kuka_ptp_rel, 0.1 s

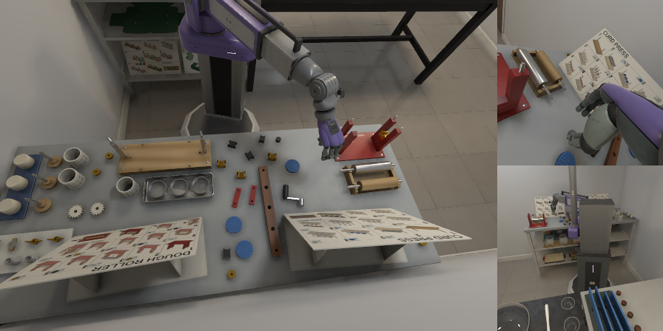R joints -48 91 116 -7 -53 11, 533 527 1005, 2 1 -100, 77 63 2, 38, tips 15 21 122, 21 74 123, 4 74 123, -13 75 120, -27 77 107. Torso joints 696. Base. Camera 992 273 1705, -44 -1 -90, -16 98 7

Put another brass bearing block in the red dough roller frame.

PTP_REL {A1 1.21, A2 -0.69, A3 -15.7, A4 -2.23, A5 -0.36, A6 4.18}
GRIP(37.4)
